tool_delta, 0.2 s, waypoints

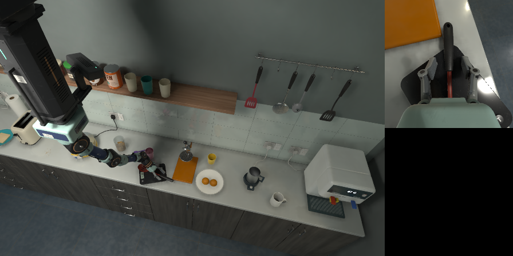R -206 1698 966, 65 71 -29, -41 0 -91, 56. Base. Camera 2596, 2 75 66, 100 -3 0

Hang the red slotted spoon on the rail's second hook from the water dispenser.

R500500500500500500460 B500500500
